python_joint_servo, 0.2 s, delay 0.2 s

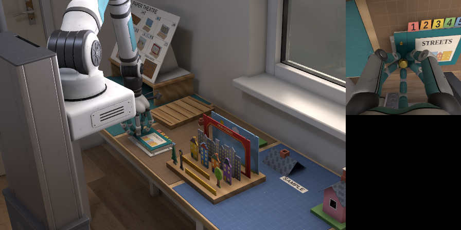R joints -39 57 108 0 15 -166, 418 287 37, 0 0 -100, -91 -41 0, 33, tips 0 -24 146, 23 -7 146, 14 20 147, -14 20 146, -23 -7 146. Torso joints 847. Base. Camera -497 -1113 929, 55 71 -45, 77 -63 -5
arm.servo_j([-0.673, 0.995, 1.889, -0.002, 0.259, -2.892])
arm.gripper.move(0.033)
arm.move_thumb(0.000, -0.024, 0.146)
arm.move_index(0.023, -0.007, 0.146)
arm.move_middle(0.014, 0.020, 0.147)
arm.move_ring(-0.014, 0.020, 0.146)
arm.move_little(-0.023, -0.007, 0.146)
torso.move(0.847)
base.move(0.000, 0.000, 0.000)

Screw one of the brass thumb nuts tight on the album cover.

arm.servo_j([-0.671, 0.994, 1.894, 0.019, 0.252, -2.936])
arm.gripper.move(0.025)
arm.move_thumb(0.000, -0.020, 0.146)
arm.move_index(0.019, -0.006, 0.146)
arm.move_middle(0.012, 0.016, 0.147)
arm.move_ring(-0.012, 0.017, 0.146)
arm.move_little(-0.019, -0.006, 0.146)
